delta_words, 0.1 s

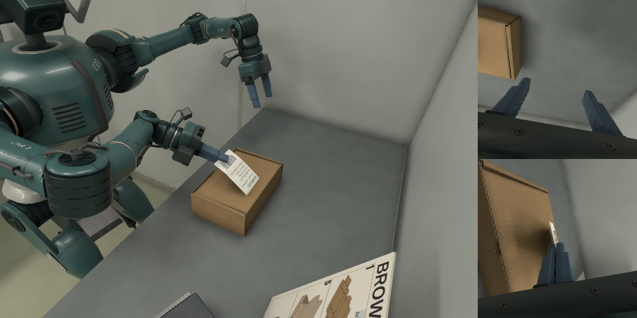R -30 458 602, 91 40 -9, 38 -90 -21, 0. L 83 394 832, 30 94 -17, 48 0 88, 78. Base. Camera 596, 2 60 80, 100 -3 0

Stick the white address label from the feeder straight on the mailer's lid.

R left 2 down 19 away 1 open 1 L right 0
